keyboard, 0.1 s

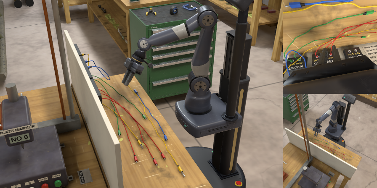R -110 928 1603, -48 82 -32, 54 0 -84, 18. Base. Camera 1051, -2 53 85, 100 3 0

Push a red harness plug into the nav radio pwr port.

> d14 r2 s20 q3
